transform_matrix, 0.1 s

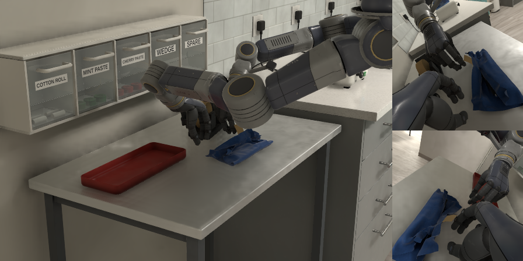R 510 -22 906, -18 15 -97, 19 98 12, 22, tips 15 29 124, 24 66 125, 6 66 125, -10 40 66, -21 39 59. L 555 114 911, -18 -8 -98, 0 100 -9, 22, tips 15 -29 124, 24 -65 125, 7 -65 125, -10 -40 66, -21 -39 60. Base. Camera -152 1496 1443, 44 -84 -31, -89 -46 -1
right matrix: -0.966 0.185 -0.182 0.510 0.158 0.975 0.153 -0.022 0.206 0.119 -0.971 0.906; gripper: 0.022; thumb: 0.015 0.029 0.124; index: 0.024 0.066 0.125; middle: 0.006 0.066 0.125; ring: -0.010 0.040 0.066; little: -0.021 0.039 0.059
left matrix: -0.984 0.004 -0.176 0.555 0.019 0.996 -0.085 0.114 0.175 -0.087 -0.981 0.911; gripper: 0.022; thumb: 0.015 -0.029 0.124; index: 0.024 -0.065 0.125; middle: 0.007 -0.065 0.125; ring: -0.010 -0.040 0.066; little: -0.021 -0.039 0.060
base: 0.000 0.000 0.000

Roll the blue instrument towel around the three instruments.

right matrix: -0.959 0.188 -0.210 0.499 0.159 0.976 0.150 -0.019 0.233 0.111 -0.966 0.901; thumb: 0.015 0.028 0.124; middle: 0.006 0.067 0.125; ring: -0.010 0.040 0.065; little: -0.022 0.039 0.059
left matrix: -0.985 0.007 -0.174 0.558 0.023 0.996 -0.089 0.115 0.173 -0.092 -0.981 0.911; gripper: 0.021
